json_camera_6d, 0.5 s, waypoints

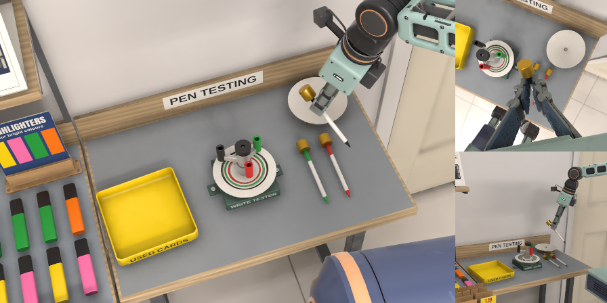R 168 -87 1204, -20 40 89, 56 -70 44, 7. Base. Camera 1159, -6 -56 -83
{"arm": {"position": [0.168, -0.087, 1.204], "rotation": [-0.801, -0.592, 0.088, 0.564, -0.699, 0.440], "gripper": 0.007}, "base": [0.000, 0.000, 0.000]}

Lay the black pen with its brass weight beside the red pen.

{"arm": {"position": [0.226, -0.062, 1.280], "rotation": [-0.519, -0.614, 0.595, 0.846, -0.467, 0.257], "gripper": 0.000}, "base": [0.000, 0.000, 0.000]}
